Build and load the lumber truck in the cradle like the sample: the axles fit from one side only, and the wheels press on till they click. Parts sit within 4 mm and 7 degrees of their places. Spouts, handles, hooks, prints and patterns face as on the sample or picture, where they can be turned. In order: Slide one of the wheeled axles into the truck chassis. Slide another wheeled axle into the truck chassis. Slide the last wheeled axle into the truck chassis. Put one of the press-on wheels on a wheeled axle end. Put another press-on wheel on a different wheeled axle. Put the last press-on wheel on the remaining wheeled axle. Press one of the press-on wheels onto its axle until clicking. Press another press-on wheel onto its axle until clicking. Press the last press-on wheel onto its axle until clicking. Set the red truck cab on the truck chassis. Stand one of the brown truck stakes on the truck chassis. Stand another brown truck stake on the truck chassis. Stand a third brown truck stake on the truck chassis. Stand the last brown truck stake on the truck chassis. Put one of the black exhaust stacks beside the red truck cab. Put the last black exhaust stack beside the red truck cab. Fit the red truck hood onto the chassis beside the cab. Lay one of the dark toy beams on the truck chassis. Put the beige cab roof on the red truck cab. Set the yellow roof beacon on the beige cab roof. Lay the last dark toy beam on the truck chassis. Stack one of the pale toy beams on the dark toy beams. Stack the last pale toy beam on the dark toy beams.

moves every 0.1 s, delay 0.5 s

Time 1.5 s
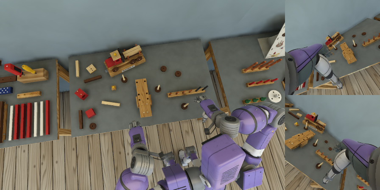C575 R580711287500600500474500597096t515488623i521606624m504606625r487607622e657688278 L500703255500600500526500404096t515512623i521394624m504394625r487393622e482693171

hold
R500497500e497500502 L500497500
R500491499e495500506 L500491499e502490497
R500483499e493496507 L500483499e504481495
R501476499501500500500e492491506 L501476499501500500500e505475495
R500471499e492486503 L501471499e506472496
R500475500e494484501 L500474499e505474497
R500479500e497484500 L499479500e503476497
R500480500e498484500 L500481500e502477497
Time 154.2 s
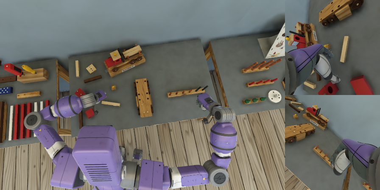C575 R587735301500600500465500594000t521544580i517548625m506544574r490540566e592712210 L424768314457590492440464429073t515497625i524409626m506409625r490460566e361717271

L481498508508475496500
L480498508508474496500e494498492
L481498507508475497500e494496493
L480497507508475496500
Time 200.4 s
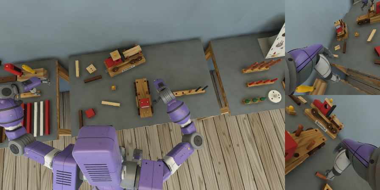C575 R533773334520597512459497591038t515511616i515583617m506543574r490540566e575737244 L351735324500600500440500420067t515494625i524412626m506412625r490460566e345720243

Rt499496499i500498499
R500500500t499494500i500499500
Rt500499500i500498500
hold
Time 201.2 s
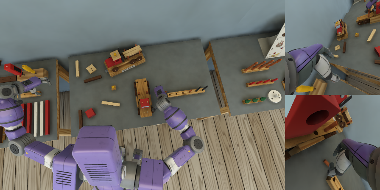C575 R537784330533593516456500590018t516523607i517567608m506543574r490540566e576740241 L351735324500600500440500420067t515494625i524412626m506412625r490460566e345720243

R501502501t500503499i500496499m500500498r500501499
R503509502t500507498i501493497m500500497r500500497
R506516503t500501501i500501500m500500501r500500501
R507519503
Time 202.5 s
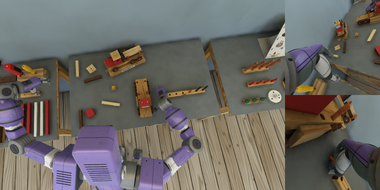C575 R541794332533593516456500590010t517529606i518565607m506543575r490540566e575743240 L351735324500600500440500420067t515494625i524412626m506412625r490460566e345720243

hold
R500501500
hold
R500502500i499500501
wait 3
Rt500504500i500497501
Rt500505500i500495501
hold
R501502499i501495500
Ri501495500
Rt500502500i500495500
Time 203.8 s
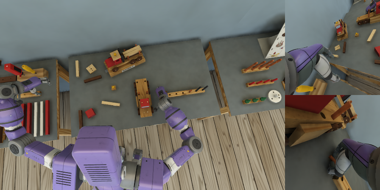C575 R540795332533593517456500590010t517529606i518565607m506543575r490540566e575743240 L351735324500600500440500420067t515494625i524412626m506412625r490460566e345720243

R501501499500500499500t501501500i499500500
Rt501500499i500499499m500500499r500500499
R501502500t501502498i501497498m500500497r500500497
hold
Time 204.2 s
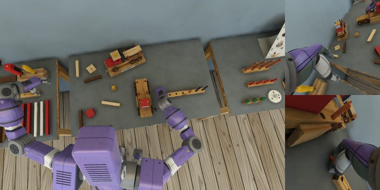C575 R540794332533593517456500590002t517534606i519559608m506543575r490540566e575743240 L351735324500600500440500420067t515494625i524412626m506412625r490460566e345720243

Rt500503499m500500497r500500497
Ri500497499m500500497r500500497
Rm500500497r500500497
Rm500500497r500500497
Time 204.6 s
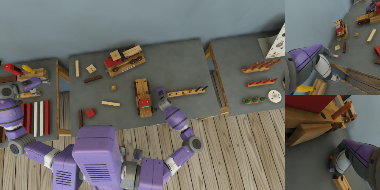C575 R541795332534593517456500590001t518534606i519557607m506543573r490540564e575743240 L351735324500600500440500420067t515494625i524412626m506412625r490460566e345720243

Rm500500497r500501497
hold
Rm500501497
Rr500501499
hold
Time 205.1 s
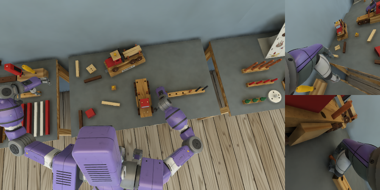C575 R541795332534593517456500590001t518534606i519557607m506543568r490540560e575743240 L351735324500600500440500420067t515494625i524412626m506412625r490460566e345720243

Rt500504498i501495499r500501499
Rt500506497i501494498m500500499r500501499
R500500500
R500497500t500507497i501493497m500501499r500501499
R500493500m500501499
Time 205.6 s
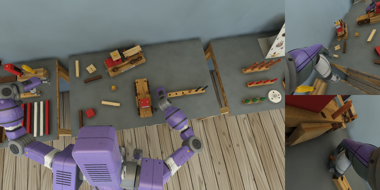C575 R541795332534593517456500590002t518534606i519557607m506544565r490542558e575743240 L351735324500600500440500420067t515494625i524412626m506412625r490460566e345720243

R500489500t501504499i501496498
R500487500t501502500i501497499
R500482500t501502499m500499502r500499501
R497477501499501503500r500499502
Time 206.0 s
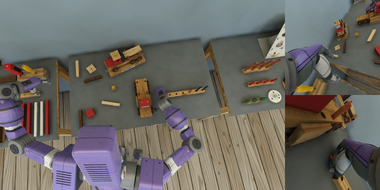C575 R541794332534593517456500590001t517535606i519557608m506545564r490543557e575743240 L351735324500600500440500420067t515494625i524412626m506412625r490460566e345720243

R490475505497502511500i500497498m500499502
R482477509495503518500
R478481510493503522500
R476483511493503524500
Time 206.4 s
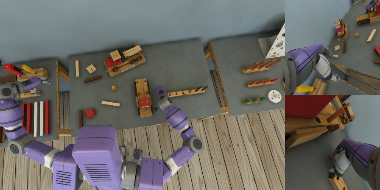C575 R541789332534593517456500590002t517534606i519557608m506545563r490543556e576741240 L351735324500600500440500420067t515494625i524412626m506412625r490460566e345720243

R476485511493504525500
R475486511493504525500
R476487510493504524500
R477487510493504524500
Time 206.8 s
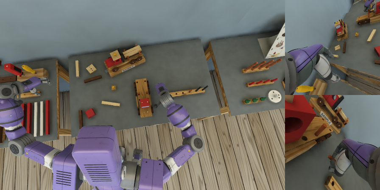C575 R532779335509599508460497592001t518534606i519557608m506544565r490542558e575738244 L351735324500600500440500420067t515494625i524412626m506412625r490460566e345720243

R476488510493504524500
R476488510493504524500
R476488510493504524500
R476488510493503524500
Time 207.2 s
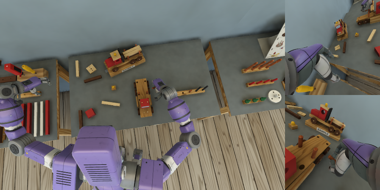C575 R521773339474597498468494594001t518534606i519557608m506544565r490542558e571740249 L351735324500600500440500420067t515494625i524412626m506412625r490460566e345720243

R476489510493503524500e486509509
R475490510493504524500e485510508
R475490510493504524500
R476492509493504523500
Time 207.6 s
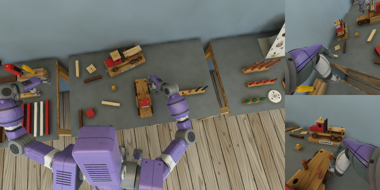C575 R510767342446584491474494596001t518534606i519557608m506544565r490542558e565743254 L351735324500600500440500420067t515494625i524412626m506412625r490460566e345720243

R479501508494504521500
R483509506495503516500
R490516503497502509500
R497516501
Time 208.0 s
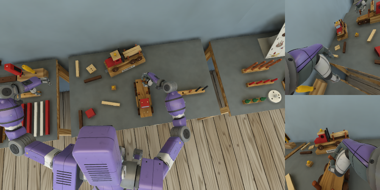C575 R499762346420559486481497598001t518534606i519557608m506544565r490542558e558747257 L351735324500600500440500420067t515494625i524412626m506412625r490460566e345720243

R500511500
R500503500501500500500
R500500500
hold
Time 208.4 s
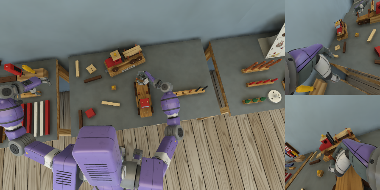C575 R491764348408538486485500599001t518534606i519557608m506544565r490542558e551753258 L351735324500600500440500420067t515494625i524412626m506412625r490460566e345720243

hold
hold
hold
R500501500500500504500
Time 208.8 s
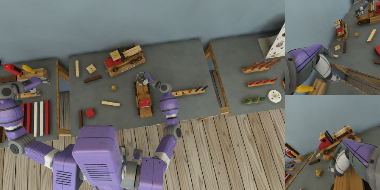C575 R491766349408537487485500599001t518534606i519557608m506544565r490542558e550755258 L351735324500600500440500420067t515494625i524412626m506412625r490460566e345720243

R500503500500500508500
R500504500500500509500
R500502501500500508500
R500501500500500505500
Rt499502500m500500501
R500500500
hold
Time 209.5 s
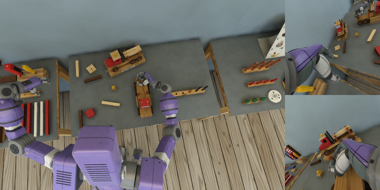C575 R491767349405529486485498599001t518534606i519557608m506544565r490542558e547757257 L351735324500600500440500420067t515494625i524412626m506412625r490460566e345720243

Rt500503499i501496498
hold
hold
R500501500499500499500
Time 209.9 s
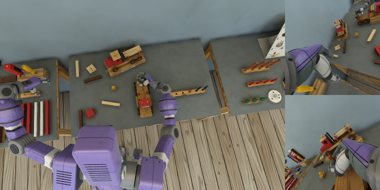C575 R491767349404525486485498599001t517534606i519556608m506544566r490542558e546757257 L351735324500600500440500420067t515494625i524412626m506412625r490460566e345720243

R499502501497500498500
R499503501496500499500
R500505500
R500506500
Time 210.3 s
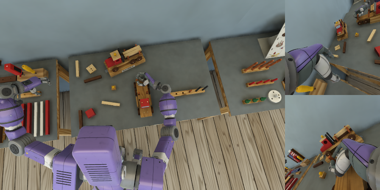C575 R491767349404525486485498599001t517534607i519556608m506544566r490542558e546757257 L351735324500600500440500420067t515494625i524412626m506412625r490460566e345720243

R500506500
R500505500
hold
hold
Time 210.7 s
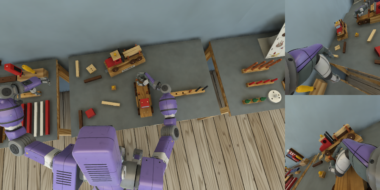C575 R491768349405526485485502599001t517534607i519556608m506544566r490542558e546757258 L351735324500600500440500420067t515494625i524412626m506412625r490460566e345720243

hold
hold
hold
Rt500502499i500498499
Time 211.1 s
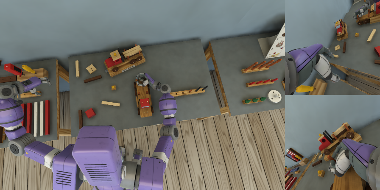C575 R491770349405526485485502599001t517534607i519556608m506544566r490542558e545757258 L351735324500600500440500420067t515494625i524412626m506412625r490460566e345720243

R500499500t501500500i500499500
Rt500499500i500501500
R500497500t500498500i500502500
R500487500t500497500i500503500
R500478500t500497500i500503500
R500477500t500496500i499506500m500500503r500499503
R500484498t500498500m500500505r500499505
R499492491i499504500m500500506r500499505e512499493
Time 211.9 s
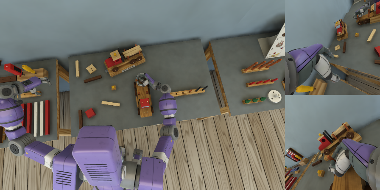C575 R491769349405526485485502599003t517533607i519557608m506544566r490542558e546757258 L351735324500600500440500420067t515494625i524412626m506412625r490460566e345720243

R499498483m500500505r500499504e514504486
R499502486r500499503
R500503494500500500500
R500506500t501500500
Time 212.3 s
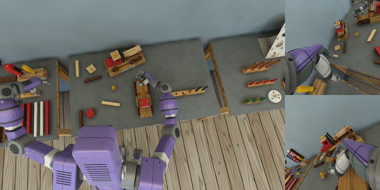C575 R491762349405526485486502599009t517529607i518562608m506544568r490542560e548755258 L351735324500600500440500420067t515494625i524412626m506412625r490460566e345720243

R500507501r500500501
R500507500
R500508500
R500510500
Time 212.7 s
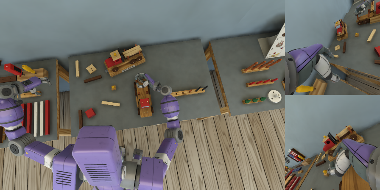C575 R491761344405526486486502599011t517529607i518565608m506544574r490540565e552757253 L351735324500600500440500420067t515494625i524412626m506412625r490460566e345720243

R500510500
R500508499
hold
hold
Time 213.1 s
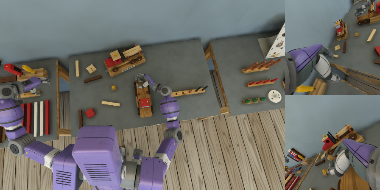C575 R491764344405526486486502599011t518529607i518565608m506544574r490540566e551758254 L351735324500600500440500420067t515494625i524412626m506412625r490460566e345720243

Ri499501500
hold
hold
R500499500
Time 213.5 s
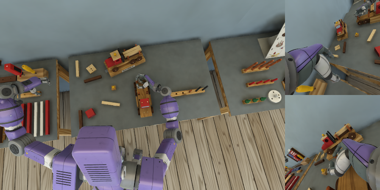C575 R491765344405526486486501599011t518529607i518564607m506544574r490540566e551758253 L351735324500600500440500420067t515494625i524412626m506412625r490460566e345720243

R500493500500500500500i499501501
R500487500i499501501
R500485500i500500501
R500489500i500499500
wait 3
